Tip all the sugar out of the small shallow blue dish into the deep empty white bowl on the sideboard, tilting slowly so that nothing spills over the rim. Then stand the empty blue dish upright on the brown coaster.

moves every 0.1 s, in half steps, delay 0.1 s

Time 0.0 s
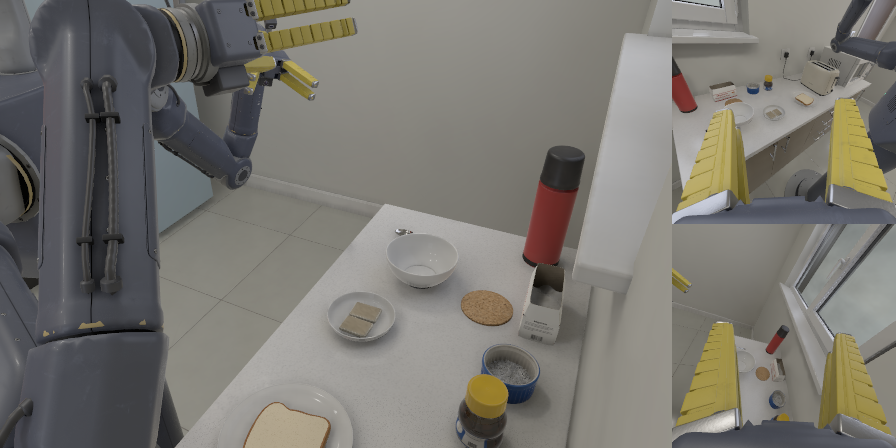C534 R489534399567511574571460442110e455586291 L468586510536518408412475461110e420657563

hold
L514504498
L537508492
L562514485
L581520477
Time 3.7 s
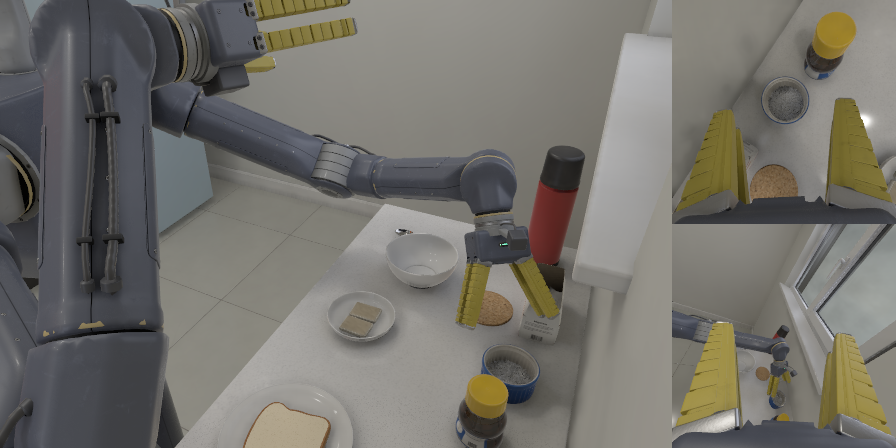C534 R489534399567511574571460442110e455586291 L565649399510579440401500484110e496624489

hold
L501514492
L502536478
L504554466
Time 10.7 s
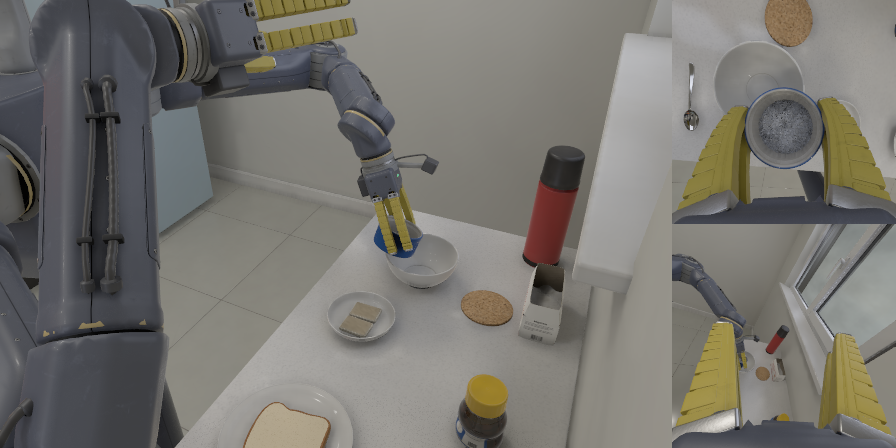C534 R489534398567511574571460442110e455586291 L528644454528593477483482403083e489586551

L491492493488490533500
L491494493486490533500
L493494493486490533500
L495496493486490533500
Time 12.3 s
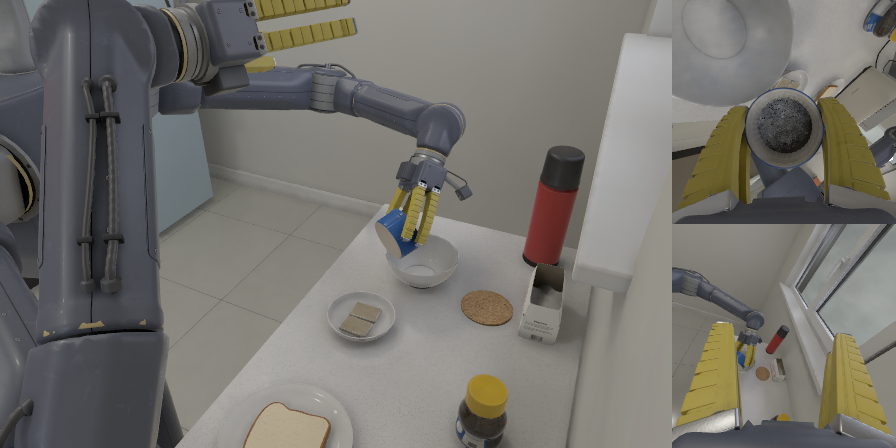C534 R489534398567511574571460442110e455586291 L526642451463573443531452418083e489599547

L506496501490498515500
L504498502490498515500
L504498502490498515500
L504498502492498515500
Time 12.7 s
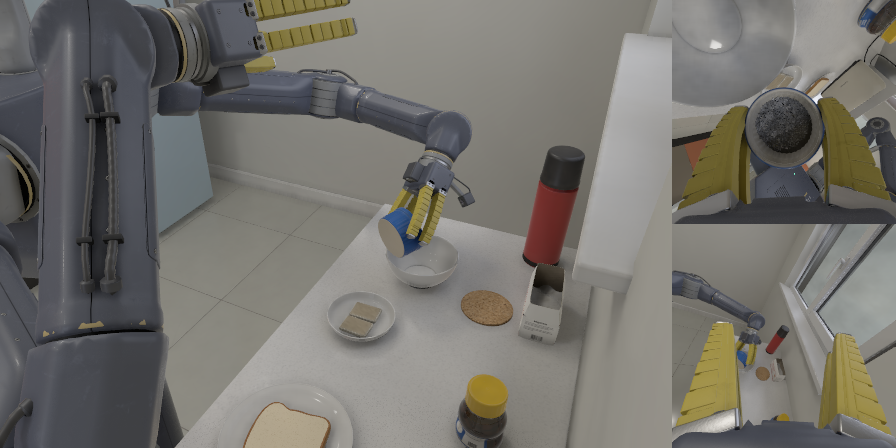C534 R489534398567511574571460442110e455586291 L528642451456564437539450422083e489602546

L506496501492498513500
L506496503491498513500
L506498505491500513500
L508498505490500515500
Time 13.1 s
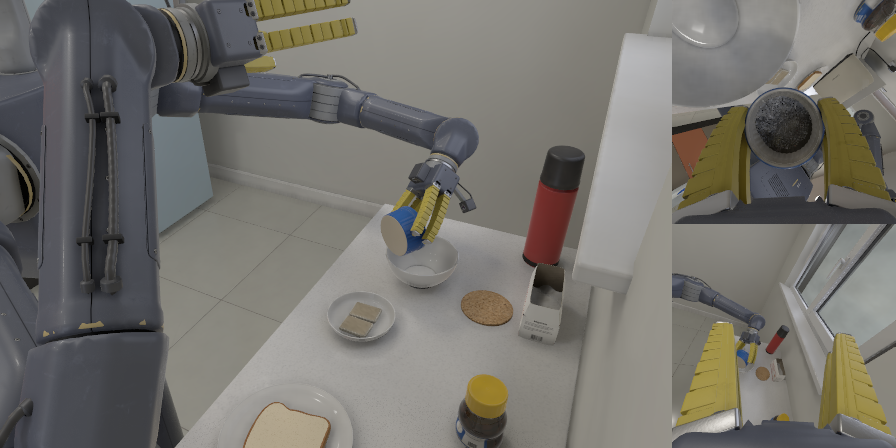C534 R489534399567511574571460442110e455586291 L529641451450554432546450427083e490605543

L509496505490500515500
L509498505492500513500
L510498505492500513500
L509498505492500515500
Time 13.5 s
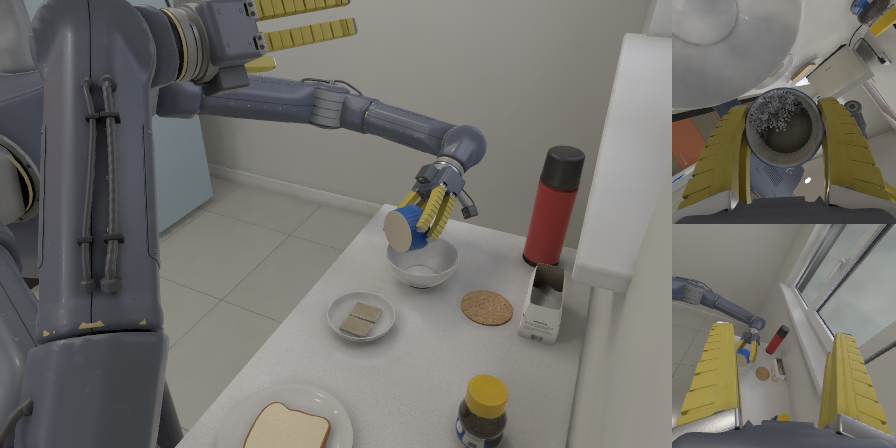C534 R489534399567511574571460442110e455586291 L530641452445545429550450429083e491606541

L509498507490500515500
L509500507490500515500
L509500507492500515500
L511500507492500513500
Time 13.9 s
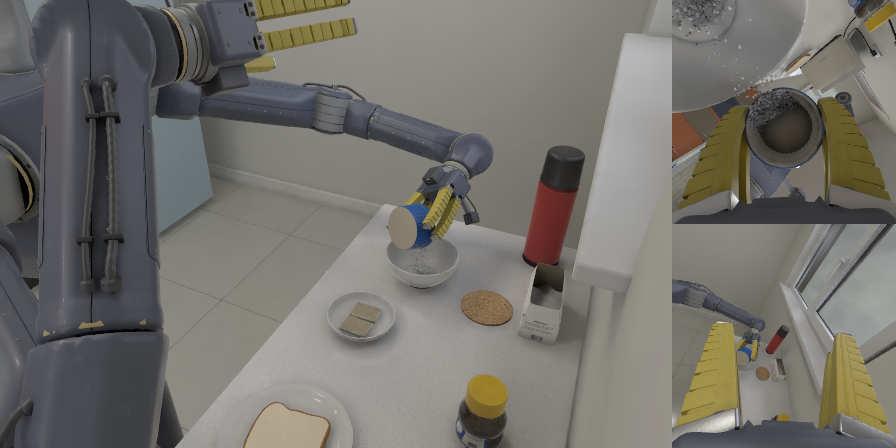C534 R489534399567511574571460442110e455586291 L533641454441532426556452433083e492609536

L511498505491500513500
L509498505490500515500
L509500507490500515500
L509500507492500513500
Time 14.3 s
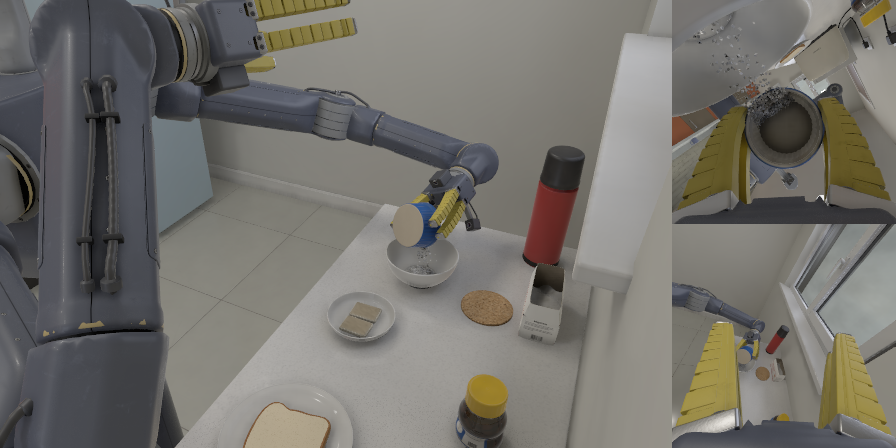C534 R489534398567511573571460442110e455586291 L535640455438523425561453436083e493610532

L509500505492500513500
L508498503490500515500
L508500503490500515500
L508500505492500513500
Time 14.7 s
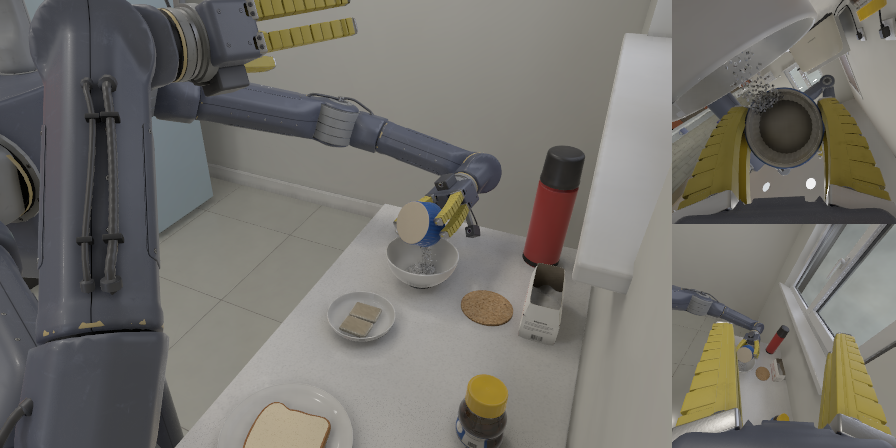C534 R489534399567511574571460442110e455586291 L537640456437511424566455439083e495612527

L506498503495500510500
L502498500495500506500
hold
hold
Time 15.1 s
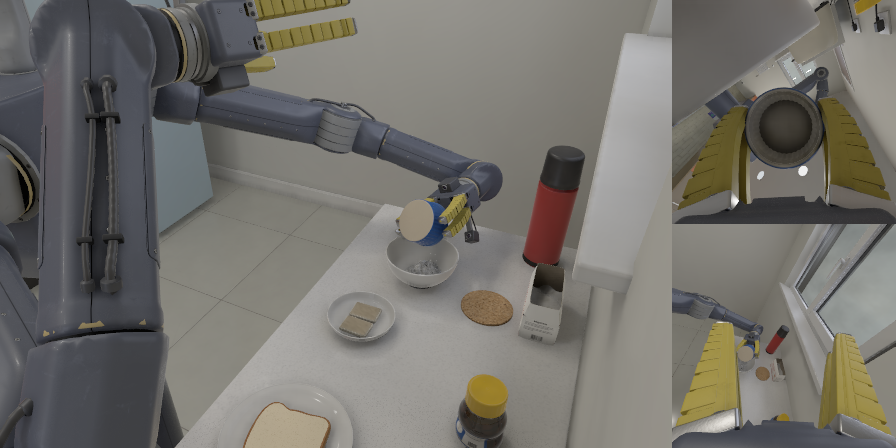C534 R489534399567511574571460442110e455586291 L538640457436503423569458441083e496613523

hold
hold
hold
L500500502505504492500
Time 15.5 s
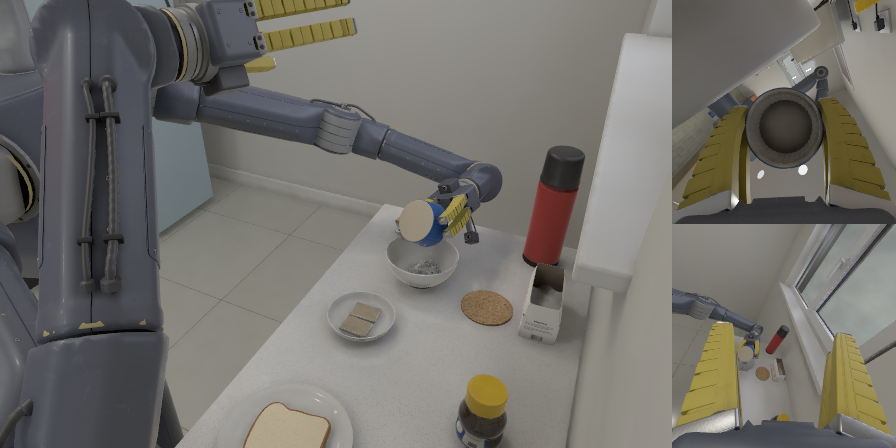C534 R489534399567511574571460442110e455586291 L538640457436502423569457441083e496613522

L498502502510506485500
L498500500515506477500
L498500502517508472500
L500496502518508468500
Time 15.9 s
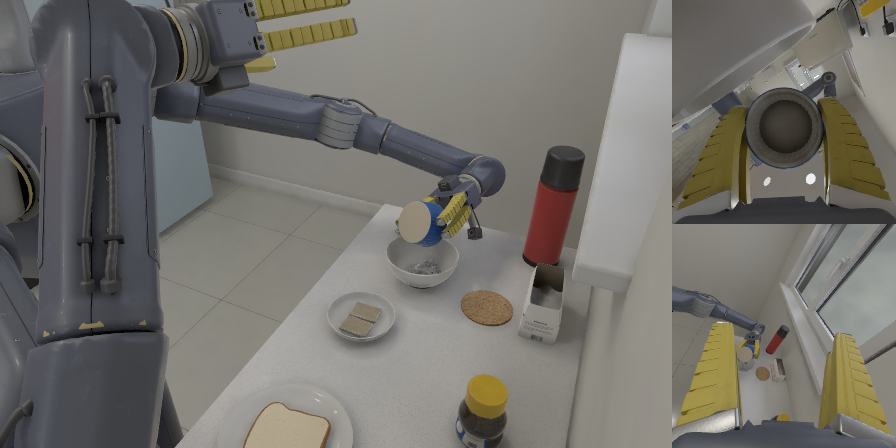C534 R489534399567511574571460442110e455586291 L538641457434514426563455436083e496610524

L500494502518508468500
L500492502518508468500
L502490504516510468500
L502490502515510470500
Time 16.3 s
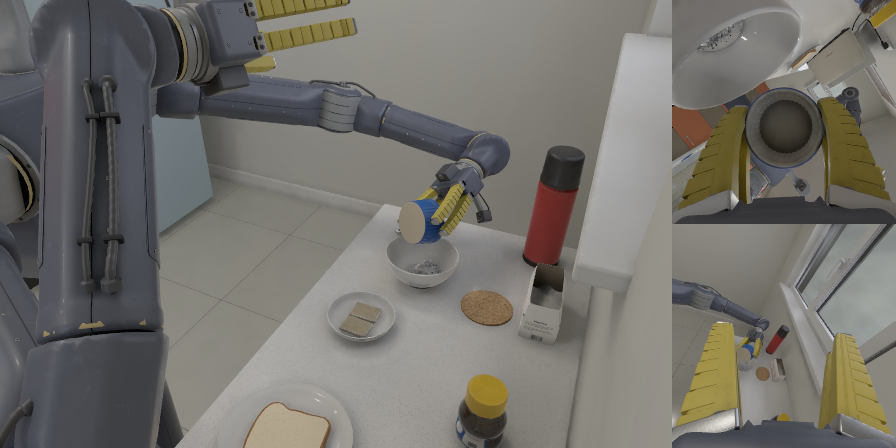C534 R489534399567511574571460442110e455586291 L537640457436538433547451427083e497603530

L502490502515508470500
L504488498514508467500
L508488497514508467500
L513490493514508467500
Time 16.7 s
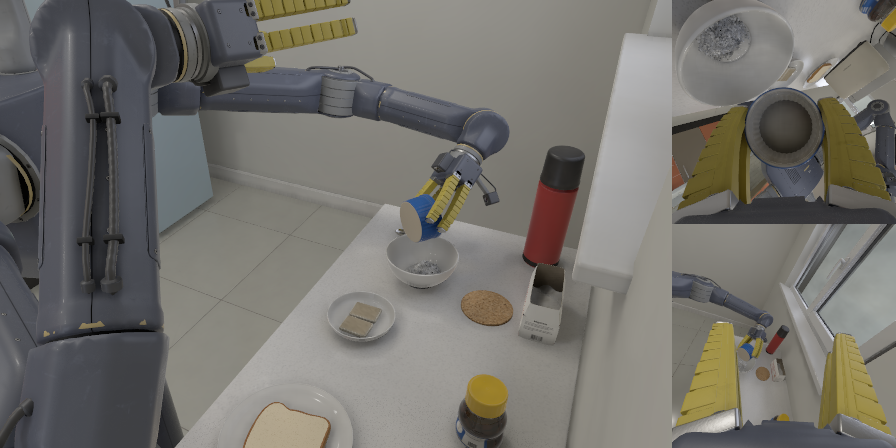C534 R489534399567511574571460442110e455586291 L538638458444560443530450419083e497595534

L517492492512510467500
L519492488512510467500
L522496484512508467500
L524500483512508465500
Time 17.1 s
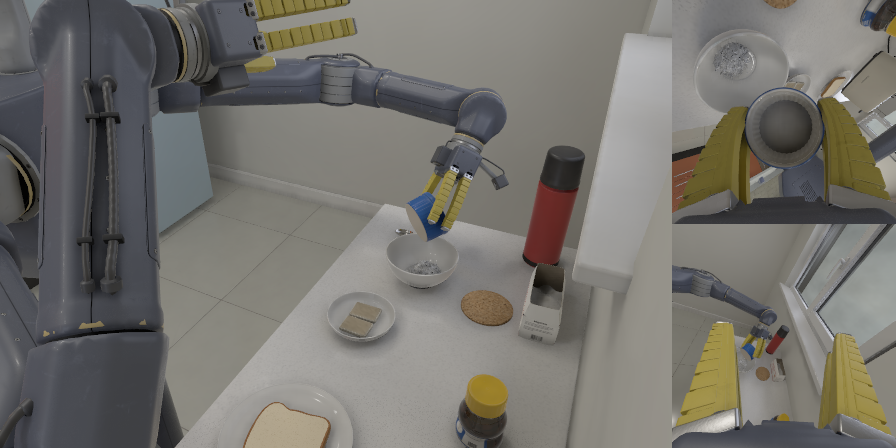C534 R489534399567511574571460442110e455586291 L541636456457577453512453413083e497589535

L526502481510508465500
L530502479510508467500
L531506477510510467500
L533510475510510465500
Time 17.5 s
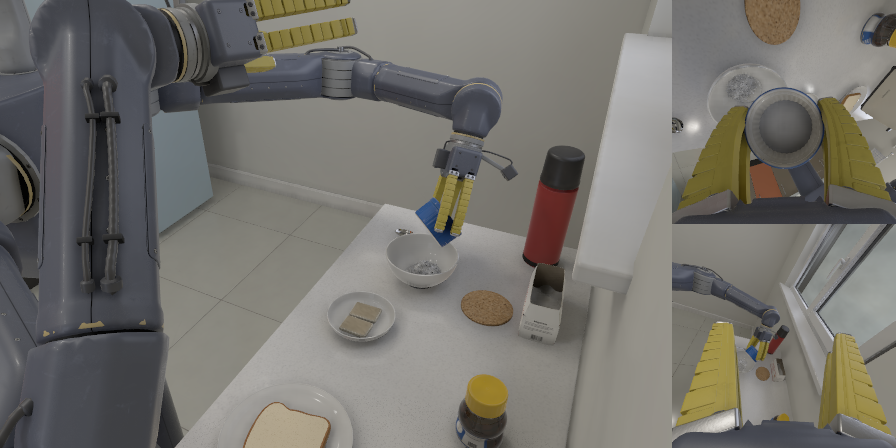C534 R489534399567511574571460442110e455586291 L547637452475589462495459409083e498585533

L533512475508508465500
L535516476506508464500
L535520474506508464500
L535524474506508464500
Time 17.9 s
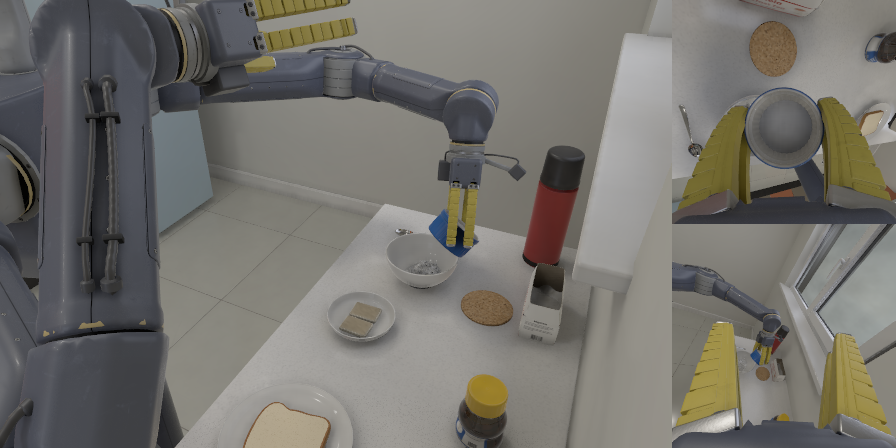C534 R489534399567511574571460442110e455586291 L554640446497595468480468407083e500585530

L535524476506508464500
L533526475506508464500
L533526475504508464500
L531530475504510464500
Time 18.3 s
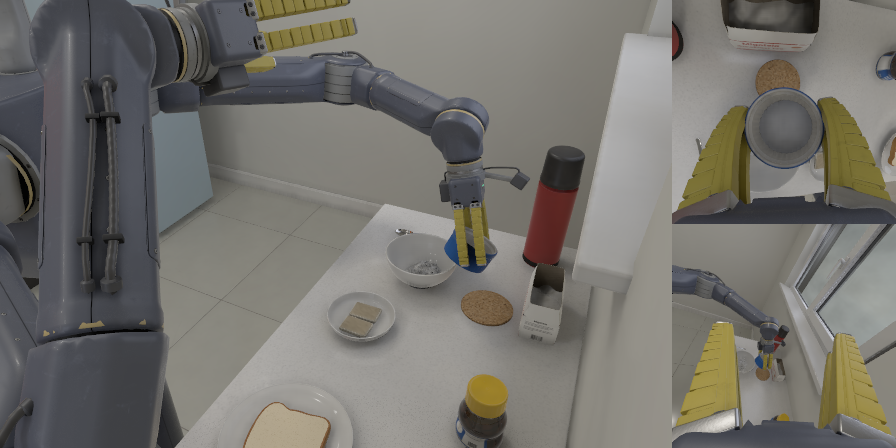C534 R489534399567511574571460442110e455586291 L562645441520594472467480408083e500587528

L530530479504510464500
L526532481502508464500
L524536485502508466500
L517548488501506472500
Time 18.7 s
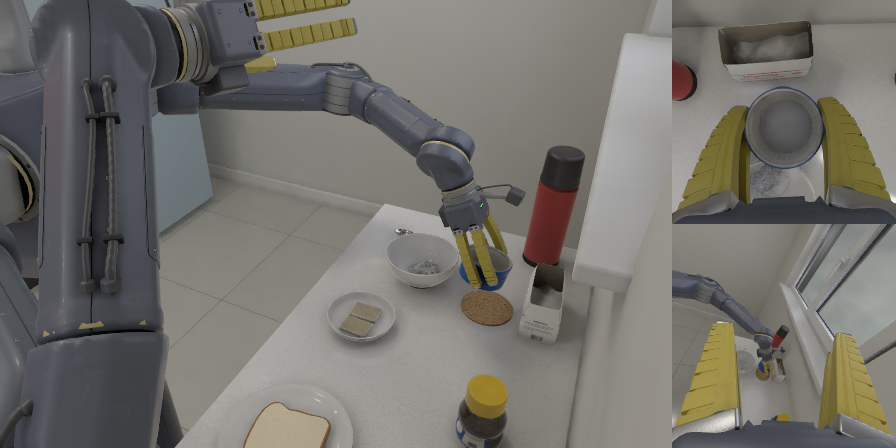C534 R489534398567511574571460442110e455586291 L568651436542587473457492410083e500593526

L511556493500504480500
L504554498
L502544502500500496500
L500530500
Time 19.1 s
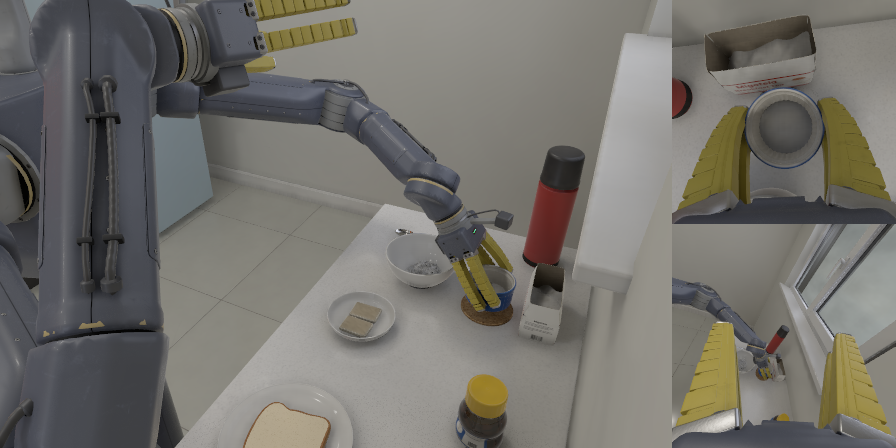C534 R489534399567511574571460442110e455586291 L571662434553579471453500412083e498602526

L498520500500500500500
hold
hold
hold
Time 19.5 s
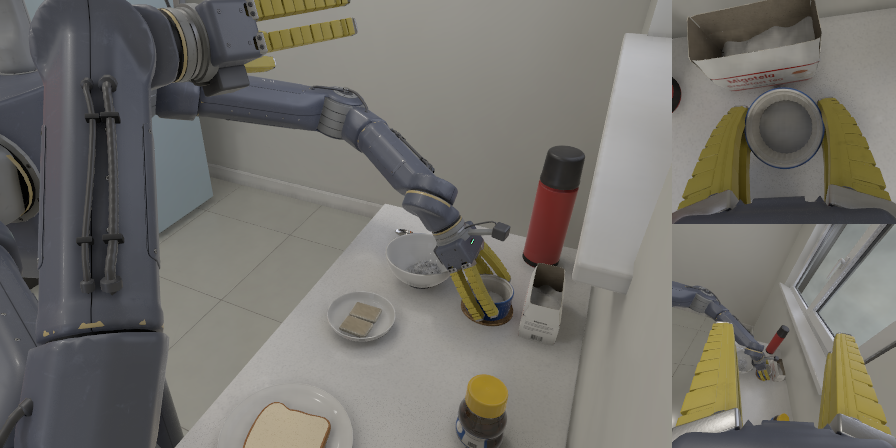C534 R489534398567511574571460442110e455586291 L571667434554579471453500412083e498605525

L500502500500500500523
hold
hold
hold
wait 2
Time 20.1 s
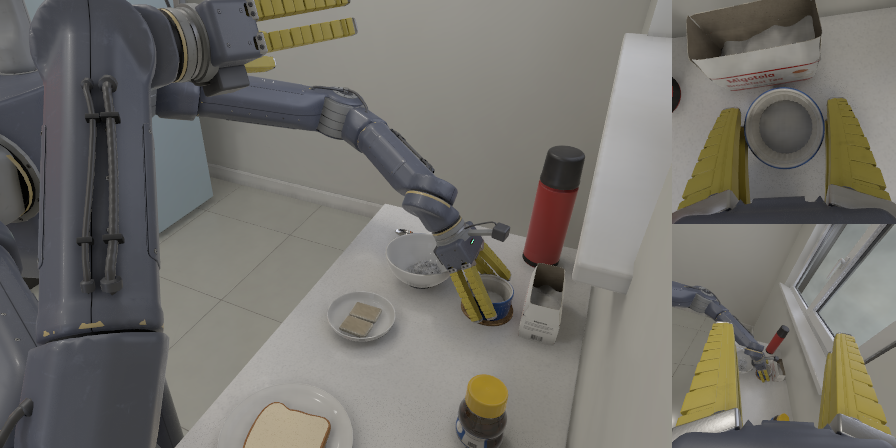C534 R489534399567511574571460442110e455586291 L571667434554579471453500412105e498605525

L498488502
L491470505
L485446508
L479430512
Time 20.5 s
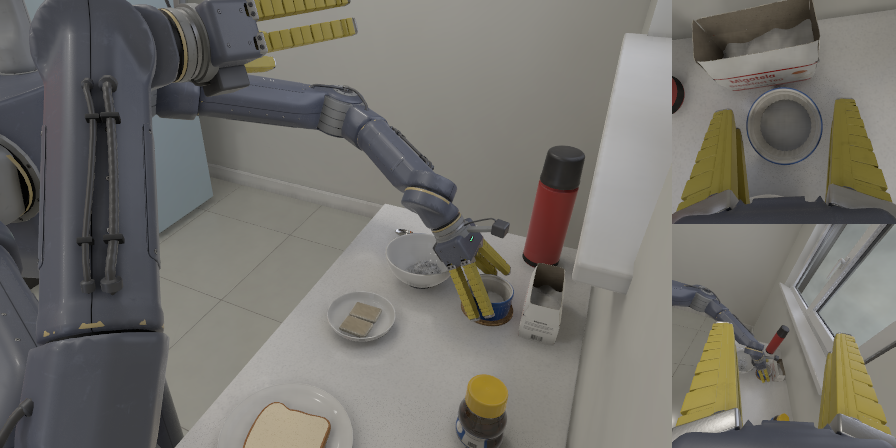C534 R489534399567511574571460442110e455586291 L570664434554579471453500412110e498604526

L474420515e500444532
L470414517
L468416519
L464420518
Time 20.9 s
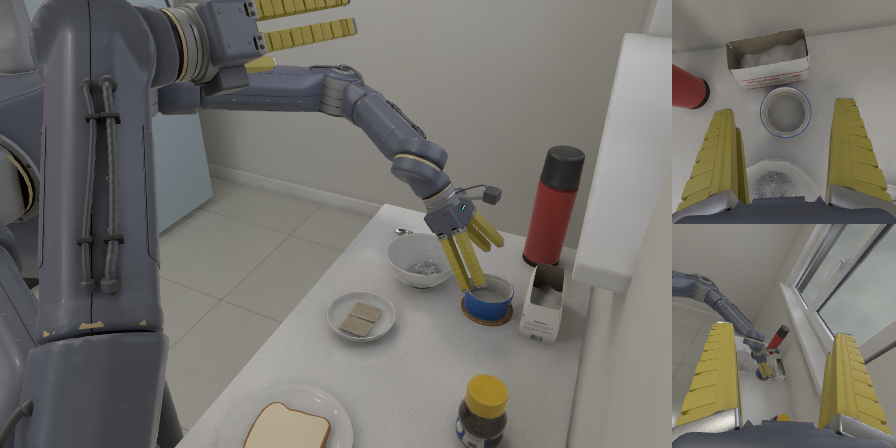C534 R489534399567511574571460442110e455586291 L564645438554579471453500412110e497591535

L466428518
L472444515
L481464510
L491484505
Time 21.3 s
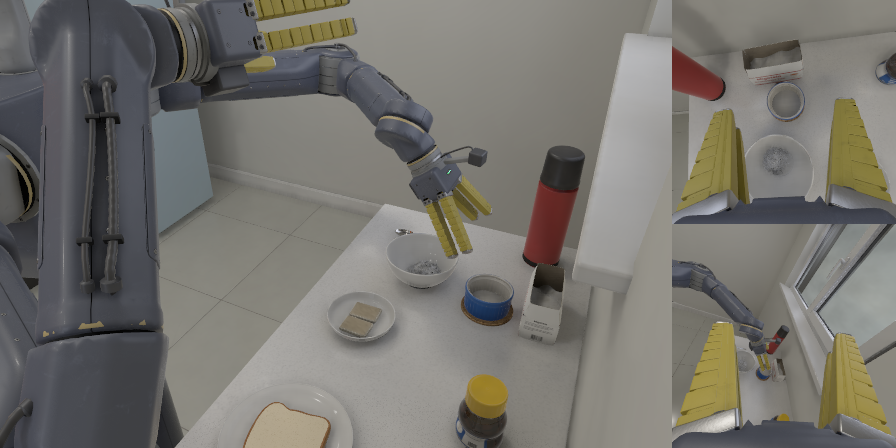C534 R489534399567511574571460442110e455586291 L558633441554579471453500412110e496584539

hold
hold
hold
hold
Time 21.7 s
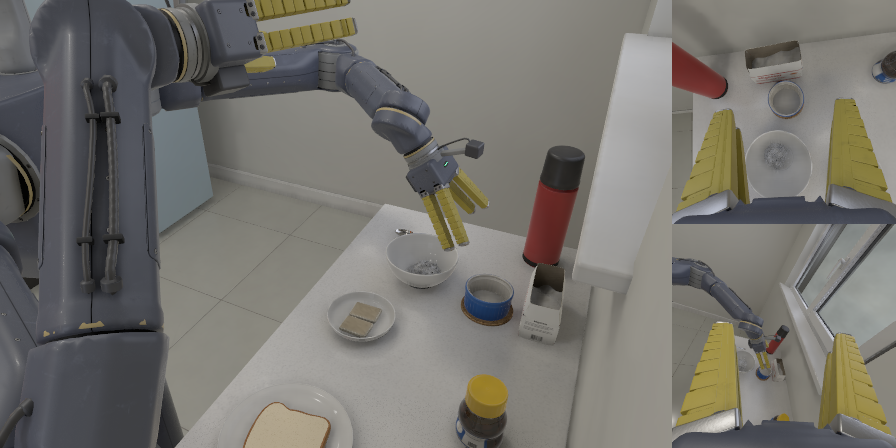C534 R489534399567511574571460442110e455586291 L557630442554579471453500412110e496583540

hold
hold
hold
hold
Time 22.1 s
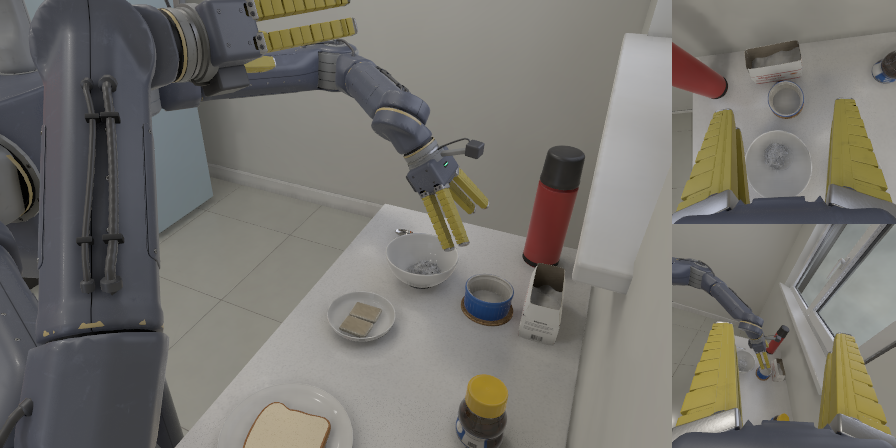C534 R489534399567511574571460442110e455586291 L557631442554579471453500412110e496583540

hold
hold
hold
hold
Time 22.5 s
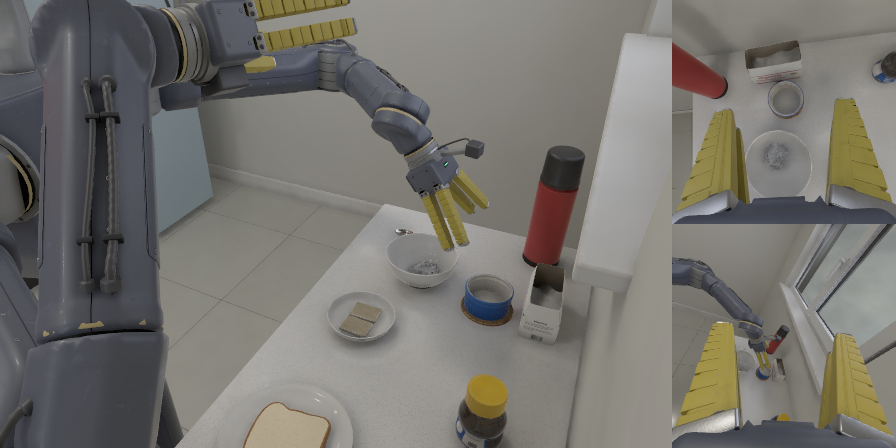C534 R489534399567511574571460442110e455586291 L557631442554579471453500412110e496583540

done
